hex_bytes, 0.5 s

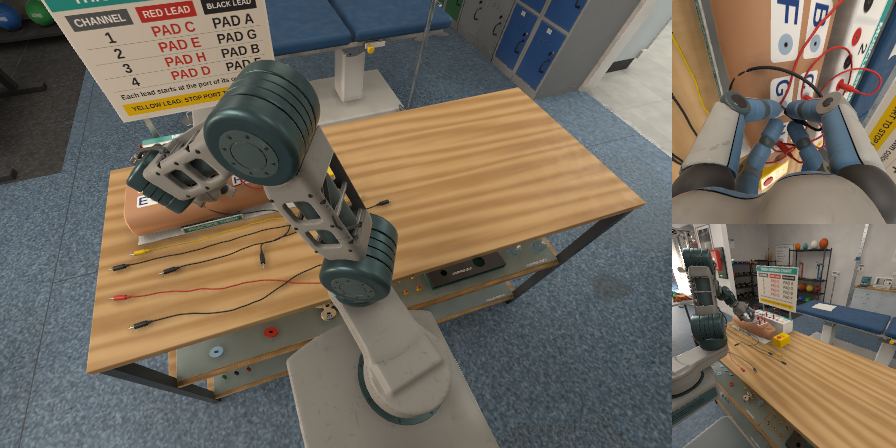R -299 582 521, -11 78 62, 46 -51 73, 18, tips 0 -18 156, 17 0 156, 0 19 156, -14 0 155. Base. Head -18 56. Camera 1526, 0 83 56, 100 0 0

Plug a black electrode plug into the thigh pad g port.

7F07FF81E800800800FC38008008007E78007FC80080080080F8007F3800800800800800
